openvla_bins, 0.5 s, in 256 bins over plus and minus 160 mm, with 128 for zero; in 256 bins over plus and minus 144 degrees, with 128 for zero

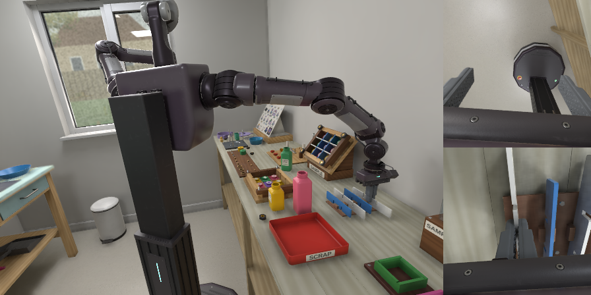R 595 204 889, 10 95 29, -98 14 -13, 3. L -252 -214 1268, 10 95 29, 91 3 -41, 110. Base. Camera 552, -10 -95 -30

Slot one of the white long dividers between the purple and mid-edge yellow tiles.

112 87 125 128 128 128 1 128 128 128 128 128 128 255 128 128 128
